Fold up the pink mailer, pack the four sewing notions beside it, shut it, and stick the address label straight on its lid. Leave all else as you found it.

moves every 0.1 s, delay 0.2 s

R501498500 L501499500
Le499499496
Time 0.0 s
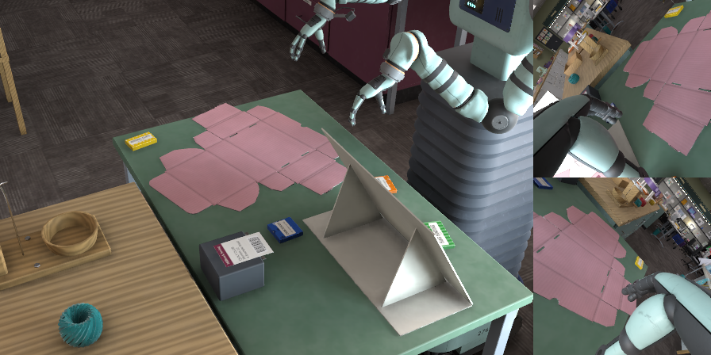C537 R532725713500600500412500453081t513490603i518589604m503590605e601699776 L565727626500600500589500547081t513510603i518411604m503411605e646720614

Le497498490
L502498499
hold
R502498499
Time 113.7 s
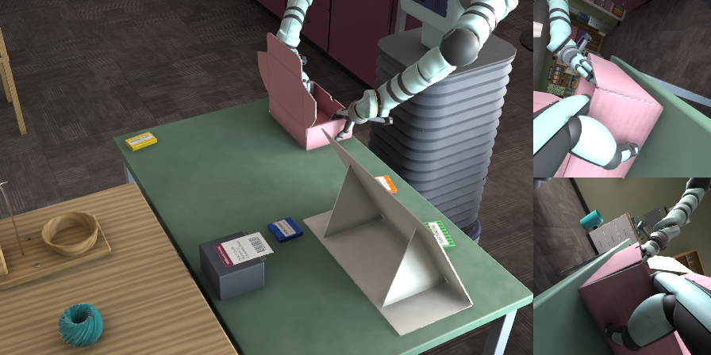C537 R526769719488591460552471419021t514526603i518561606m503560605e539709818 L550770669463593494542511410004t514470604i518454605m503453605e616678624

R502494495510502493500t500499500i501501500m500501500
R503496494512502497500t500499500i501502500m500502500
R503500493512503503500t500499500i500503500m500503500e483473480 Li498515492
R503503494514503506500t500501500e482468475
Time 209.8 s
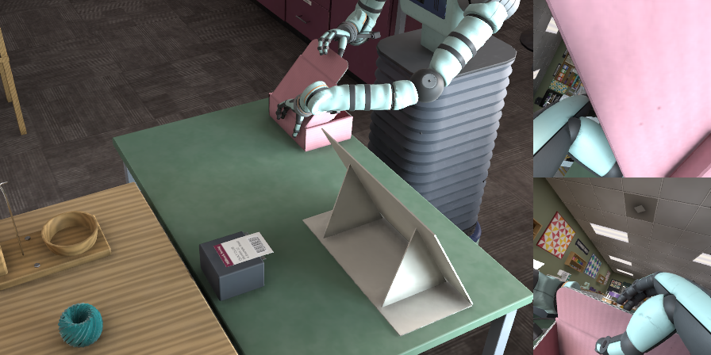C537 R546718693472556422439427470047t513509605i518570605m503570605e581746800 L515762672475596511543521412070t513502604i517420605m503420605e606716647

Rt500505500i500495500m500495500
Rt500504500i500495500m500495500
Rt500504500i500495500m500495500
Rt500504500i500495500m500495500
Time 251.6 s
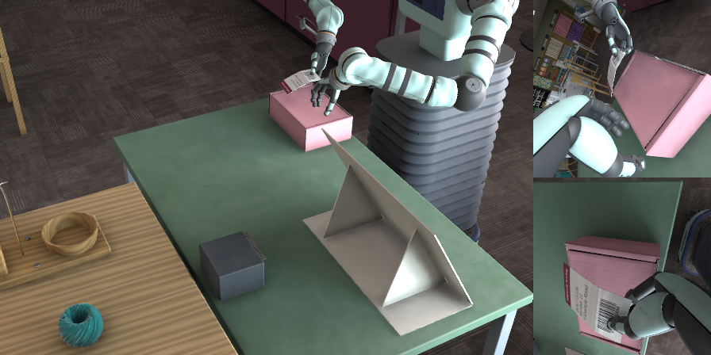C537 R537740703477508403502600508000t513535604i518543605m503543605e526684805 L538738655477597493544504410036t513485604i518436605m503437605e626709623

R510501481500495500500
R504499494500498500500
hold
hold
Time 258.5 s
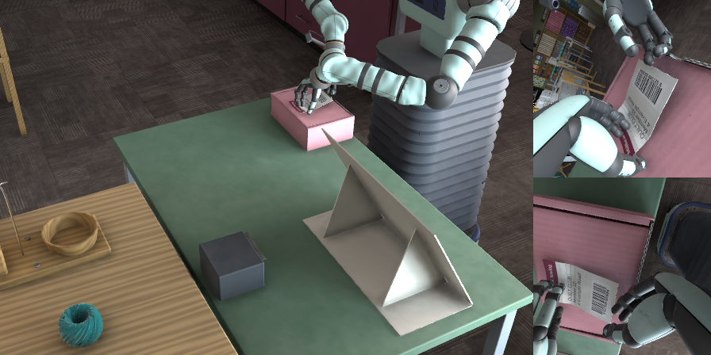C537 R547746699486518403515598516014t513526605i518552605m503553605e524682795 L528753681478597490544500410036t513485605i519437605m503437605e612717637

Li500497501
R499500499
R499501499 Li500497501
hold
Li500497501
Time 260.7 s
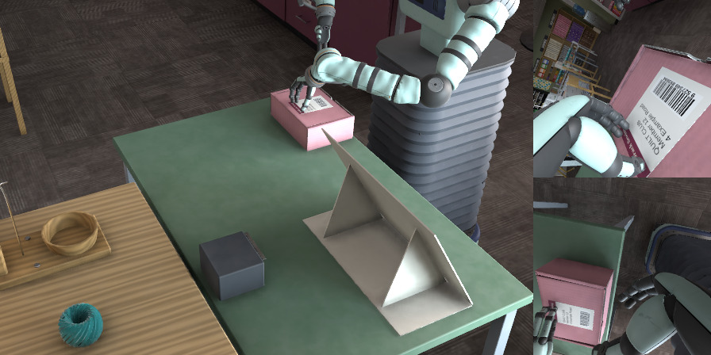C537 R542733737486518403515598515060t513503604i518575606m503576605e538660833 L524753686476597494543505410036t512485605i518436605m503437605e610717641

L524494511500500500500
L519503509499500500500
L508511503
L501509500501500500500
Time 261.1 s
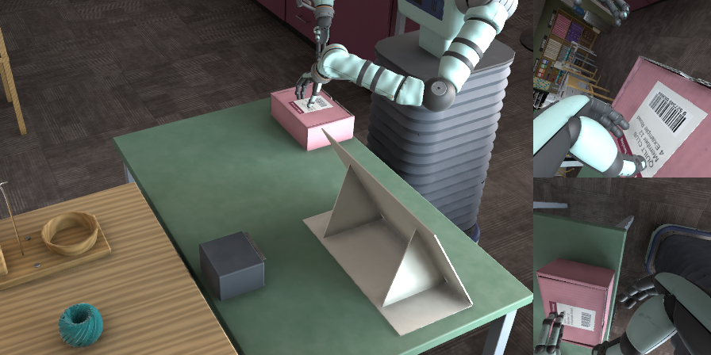C537 R541733736486518403515598516060t513503604i518575606m503576605e538660834 L530751689476597493543504410036t513485605i518436605m503437605e613718639

L500504498502500500500
L500498498
L502493500500500500500
L512491506
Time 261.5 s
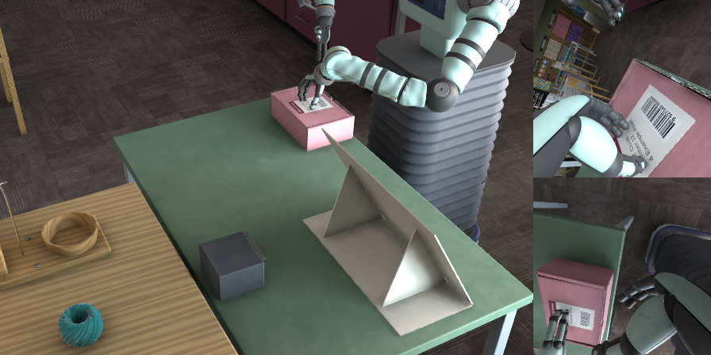C537 R542733736486518403515598516060t513503604i518575606m503576605e538660833 L531753689476597494543505410036t512485605i518436605m503437605e614720639

L523495511
L519504509499500499500
L508511503
R501499500 L501509500501501500500
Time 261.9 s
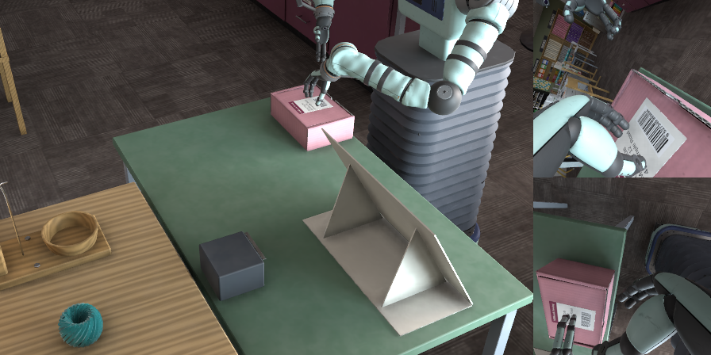C537 R542733736486518403515598516060t513503604i518575606m503576605e538660834 L537752692476597492544504410036t513485605i518436605m503437605e617721638

L500503498503501501500
L499498498502500501500
L501493500500500500500
L512492506
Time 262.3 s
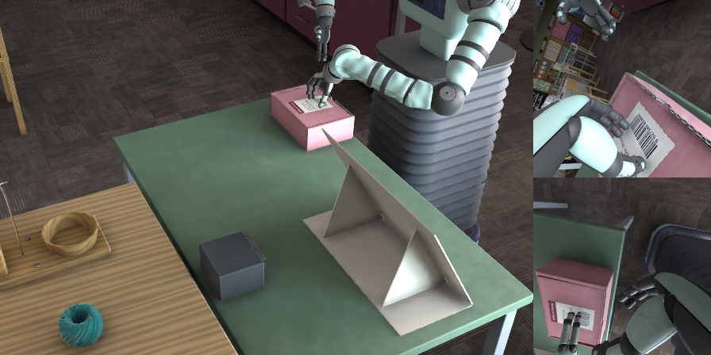C537 R542733737486518403515598516060t513503604i518575606m503576605e538660833 L537753692476597494543505410036t513485605i518436605m503437605e618722638

L523495510500500500500
L518503508499499500500
L507510503
L501509500501501500500
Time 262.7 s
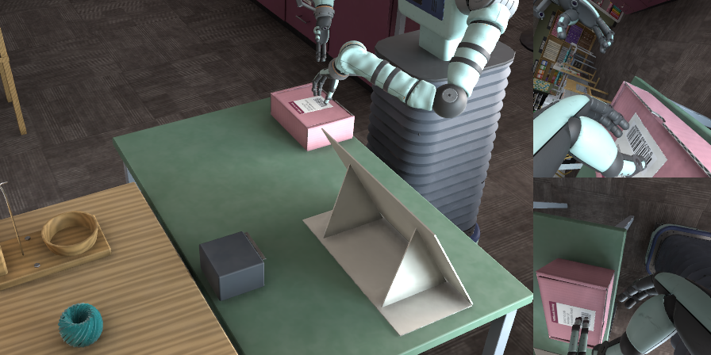C537 R541733736486518403515598516060t513503604i518575606m503576605e538660834 L543752695476597493543504410036t513485605i518436605m503437605e621722637

L500503499502501501500
L500498499
L500491497500500499500
L505479489
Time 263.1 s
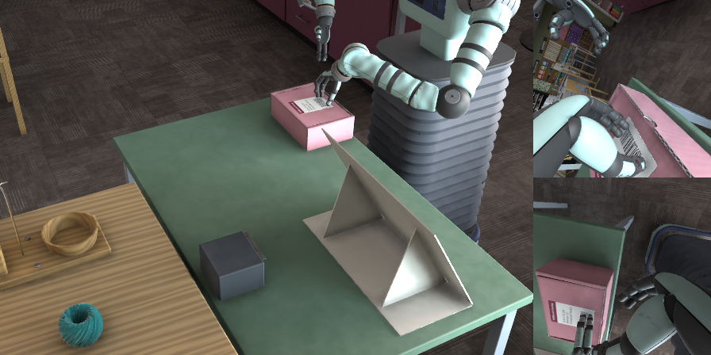C537 R542733737486518403515598515060t513503604i518575606m503576605e538660833 L543753695476597494543505410036t512485605i518436605m503437605e622724638

L510472483
L509480487
hold
hold
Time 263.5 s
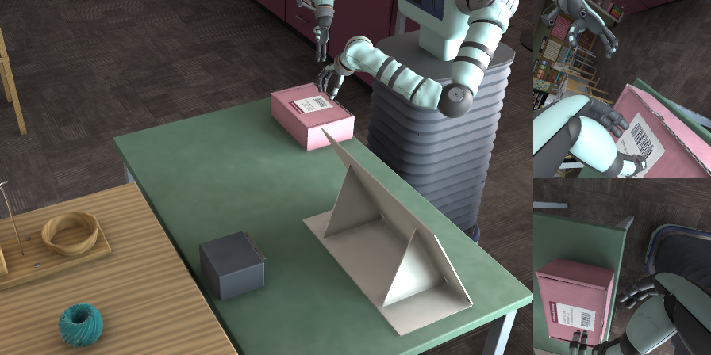C537 R541733736486518403515598516060t513503604i518575606m503576605e538660834 L546745690476597493543504410036t513485605i518436605m503437605e623719632

hold
hold
hold
R503498500
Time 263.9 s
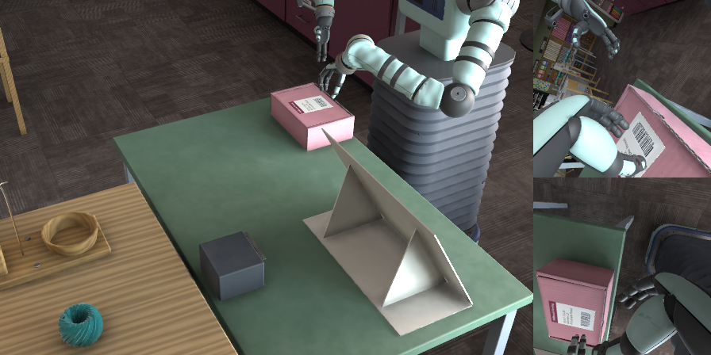C537 R541733736486518403515598516060t513503604i518575606m503576605e538660834 L546745690477597494543504410036t513485605i518436605m503437605e623719632

L502499499
R502498500
hold
hold
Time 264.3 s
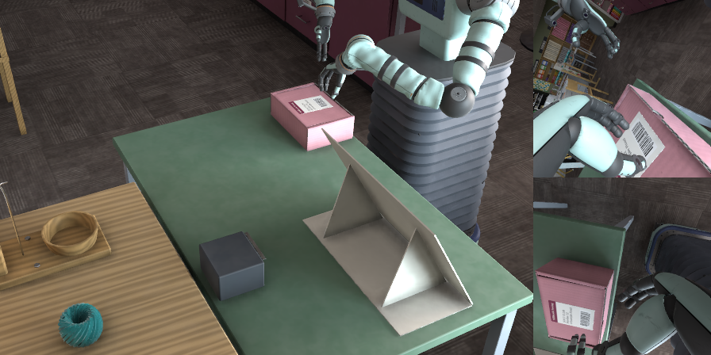C537 R542733737486518403515598516060t513503604i518575606m503576605e538660834 L546745690477597494543504410036t513485605i518436605m503437605e623719632

L494514510
L489527518
L492524514499499500500
L498515505
L502507500501500501500
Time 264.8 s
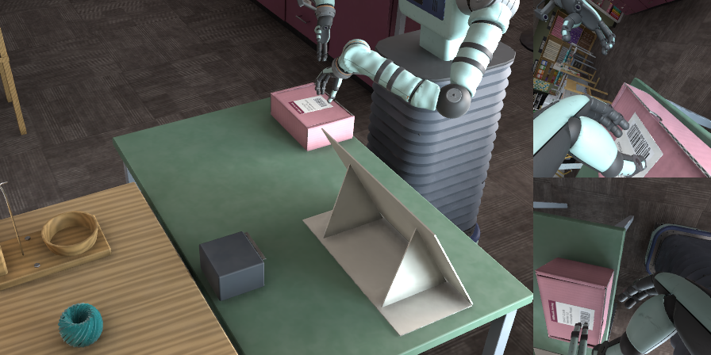C537 R542733736486518403515598516060t513503604i518575606m503576605e538660834 L543752694477597493543504410036t513485605i518436605m503437605e621723638

L502506498503501501500
L500500498t503499500
L499494497500500500500t504499500
L503493489496499498500
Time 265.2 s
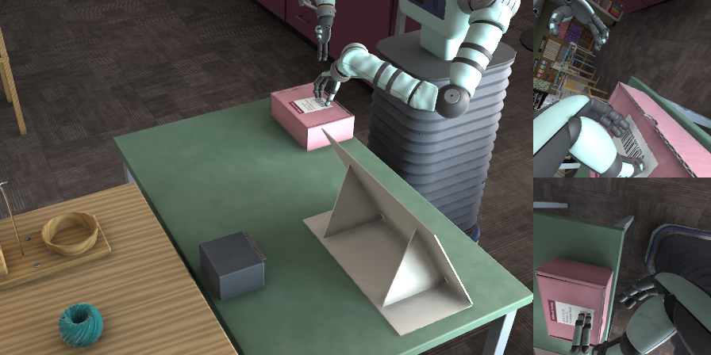C537 R542732737486518403515598515060t513503604i518575606m503576605e538660834 L543754695476597494543505410036t510486604i518436605m503437605e622724638

L507496482494498497500t501500500
L507503486
L504509495t499500500
L502508499
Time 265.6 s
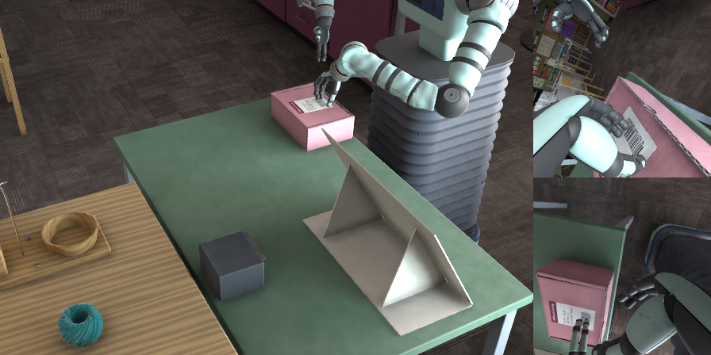C537 R541733736486518403515598516060t513503604i518575606m503576605e538660834 L543752690479597489545499411036t513485605i518436605m503437605e622721635

L501505499
L500499499
L498493497
L485492491i501500501
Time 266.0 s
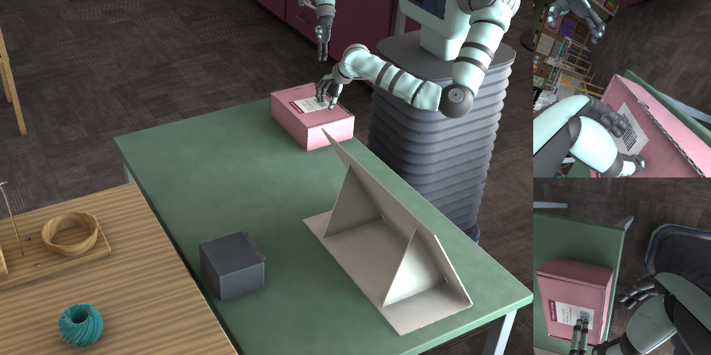C537 R542732737486518403515598515060t513503604i518575606m503576605e538660834 L544754689479597489545500411035t513485604i517437605m503437605e623722635

L475496487
L482504491
L494509497
L501507499
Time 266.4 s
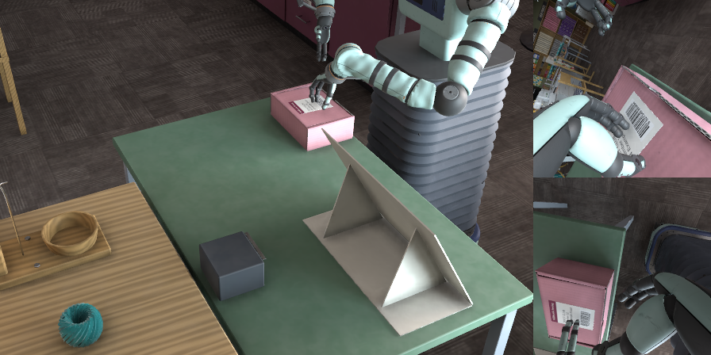C537 R542733736486518403515598516060t513503604i518575606m503576605e538660834 L538752686480597488545499411036t513485604i518436606m503437605e618719635

L501506498
L500500498
L498494497i500498500
L486493492
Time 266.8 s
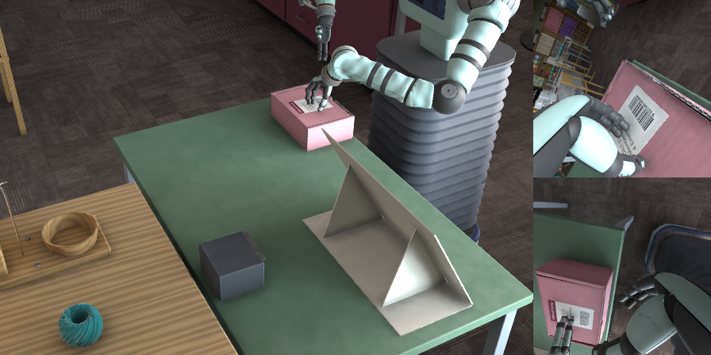C537 R542732737486518403515598515060t513503604i518575606m503576605e538660834 L536753685479597489545500411035t513485604i518437605m503437605e618719636

L476496487
L483504491i500501500
L495509497i500501500
L501507499
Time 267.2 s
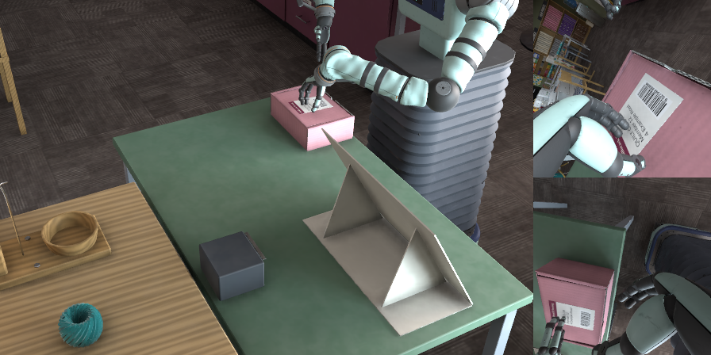C537 R542733736486518403515598516060t513503604i518575606m503576605e538660834 L530752682480597488545499411036t513485604i518436605m503437605e613717637

L501507498
Li501499501
hold
L501503498t500503500i501496501m500497500
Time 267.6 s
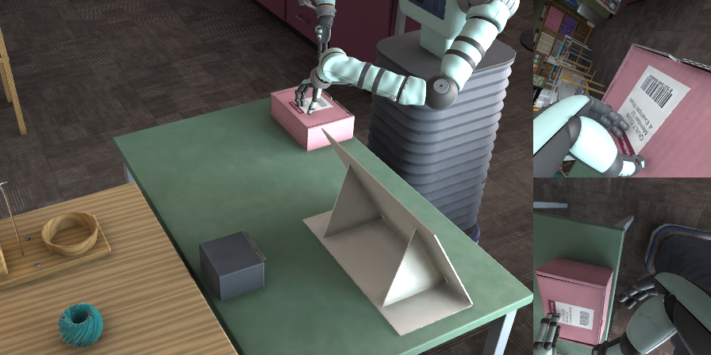C537 R542732737486517403515598515060t513503604i518575606m503576605e538660834 L528753682479597489545500411035t513485604i517437605m503437605e613717638

L505485495t500509500i501489501m500491500
L511465492t500514500i501481500m500486500
L525462484500500500500t500512500i500487499
L538470476501501501500i500495499
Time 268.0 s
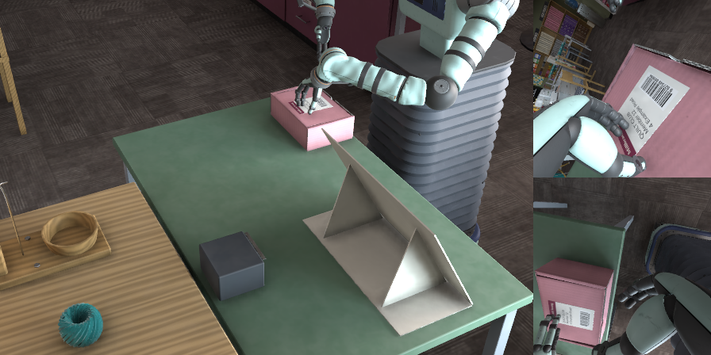C537 R542733737486518403515598516060t513503604i518575606m503576605e538660833 L529751680479597489545499411042t513488605i518433606m503433605e613716636

L544476472502501501500
L545479471i500501500m500499500
L545480471502501500500
L544481471502501500500
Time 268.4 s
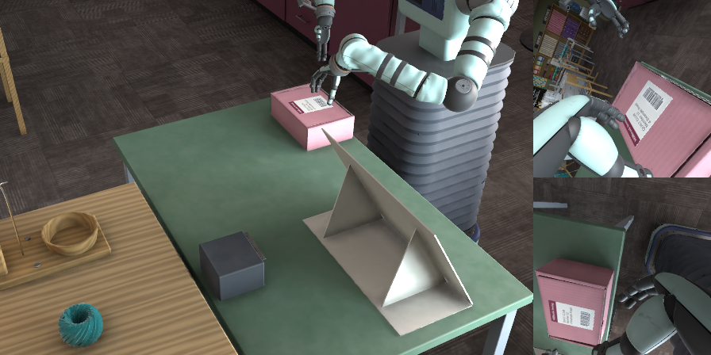C537 R542732737486518403515598515060t513503604i518575606m503576605e539660834 L542737671477597490544501410065t512499605i518421605m503423605e625711625

L544481471502501500500
L541481474
L526488484
L510496495
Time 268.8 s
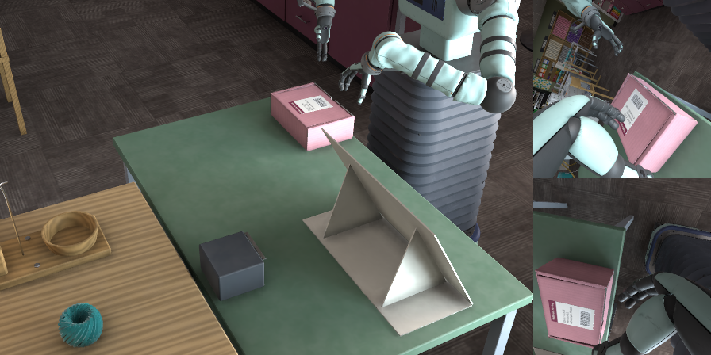C537 R542733736486518403515598516060t513503604i518575606m503576605e538660834 L563728657476597493543504410065t512500605i518421605m503422605e650704615

hold
hold
hold
hold
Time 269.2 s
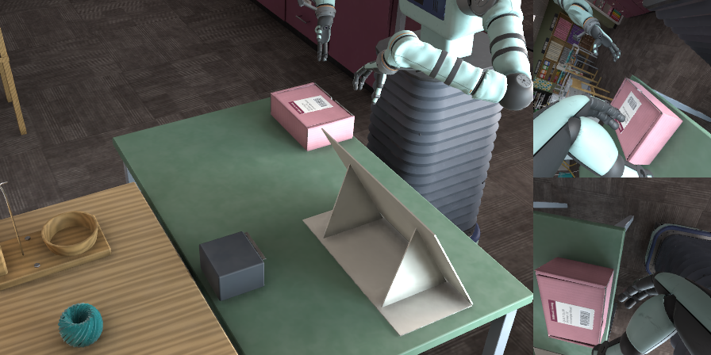C537 R542733736486518403515598516060t513503604i518575606m503576605e538660834 L568726654476597493543504410065t512500605i518421605m503422605e652703615

hold
L502498500
hold
L501499501501500500500
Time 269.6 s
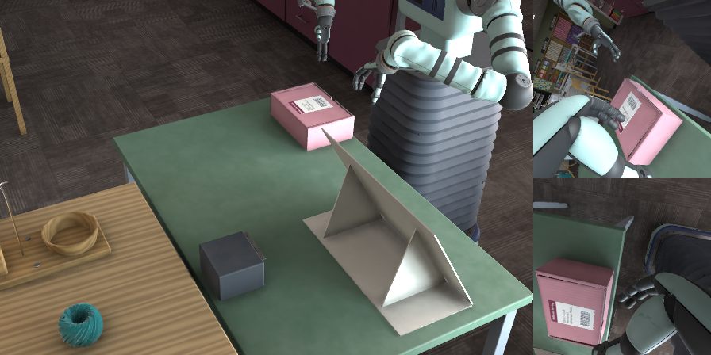C537 R542732736486518403515598516060t513503604i518575606m503576605e538660834 L568726654477597493543504410065t512500605i518421605m503422605e653703615

hold
hold
hold
hold
